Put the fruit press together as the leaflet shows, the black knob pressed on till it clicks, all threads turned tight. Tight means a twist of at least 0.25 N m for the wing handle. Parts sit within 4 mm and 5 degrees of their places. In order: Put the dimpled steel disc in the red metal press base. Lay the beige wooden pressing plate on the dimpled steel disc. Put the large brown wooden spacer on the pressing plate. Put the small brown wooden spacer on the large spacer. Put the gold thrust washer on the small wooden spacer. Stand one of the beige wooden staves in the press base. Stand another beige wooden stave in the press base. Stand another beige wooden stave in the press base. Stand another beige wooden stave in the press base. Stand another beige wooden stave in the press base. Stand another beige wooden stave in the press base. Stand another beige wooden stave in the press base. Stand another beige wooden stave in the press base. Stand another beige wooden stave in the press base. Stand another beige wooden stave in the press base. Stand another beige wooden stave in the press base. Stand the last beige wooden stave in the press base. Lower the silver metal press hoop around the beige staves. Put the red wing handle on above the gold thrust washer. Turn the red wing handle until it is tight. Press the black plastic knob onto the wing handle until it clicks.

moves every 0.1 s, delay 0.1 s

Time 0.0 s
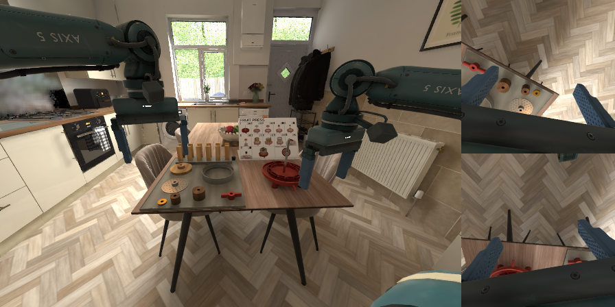C522 R555550335500600500407500462110e613509289 L459536337500600501407500463110e425495271 E479523

hold
R500497500 L500497500
R500491500e500491500 L500491500e500491500
R500483500e500482500 L500483500e500482500
R500477500e500477500 L500477500e501478500
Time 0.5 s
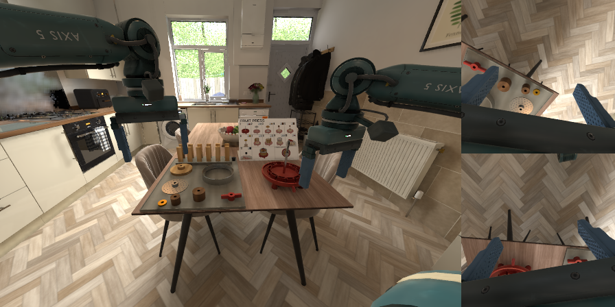C522 R555549335500600500407500462110e613510289 L459536337500600501407500463110e425496271 E479523

R500475500e499477500 L500475500e502479500
R500477500e499479500 L500477500e501480500
R500480500e500480500 L500479500e500480500
R500480500e500480500 L500480500e500480500
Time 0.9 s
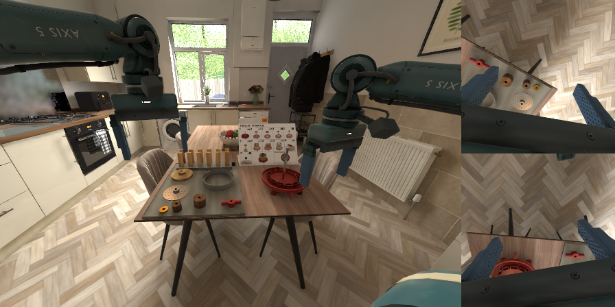C522 R555548335500600501407500462110e612509289 L459534337500600501407500463110e425496271 E479523

R500484500e501482500 L500484500e499481500
R500491500e502488501 L500492500e497485500
L500498500
hold
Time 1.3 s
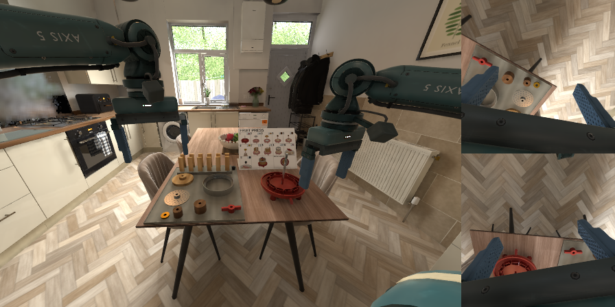C522 R555550335500600501407500462110e613509289 L459536337500600501407500463110e425496271 E479523

hold
hold
hold
B503499496
B509498487
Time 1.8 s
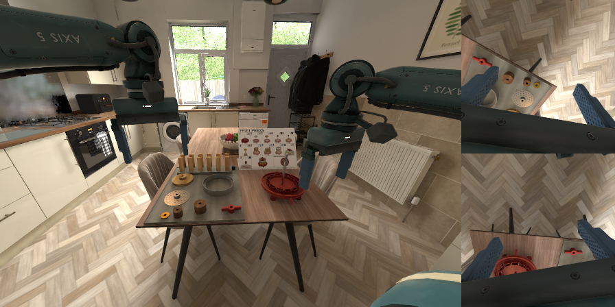C522 R555550335500600500407500462110e613509289 L459536337500600501407500463110e425495271 E479523

B517496476
B524493464
B531491454
B538489445
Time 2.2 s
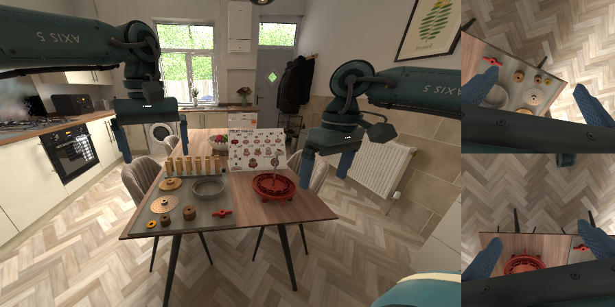C522 R555549335500600501407500462110e612509289 L459536337500600501407500463110e424495268 E479523

B543487437
B547485431
B550484426
B551484424
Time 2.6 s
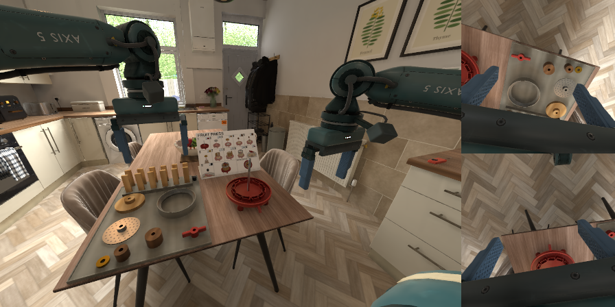C522 R555550335500600501407500462110e612509289 L459536337500600501407500463110e424495266 E479523

B552484423
B551484424
B549484427
B546485431
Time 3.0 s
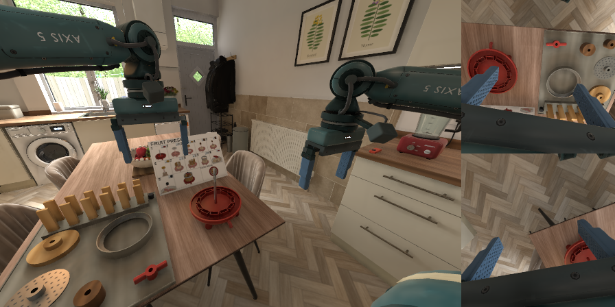C522 R555550335500600501407500462110e612509289 L459536337500600500407500463110e424495266 E479523

B542487438
B537489446
B531491454
B524493464
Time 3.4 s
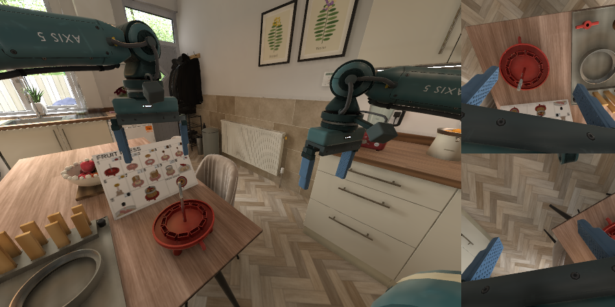C522 R555550335500600500407500462110e612509289 L459536337500600500407500463110e424495268 E479523

B517496475
B509498487
hold
hold
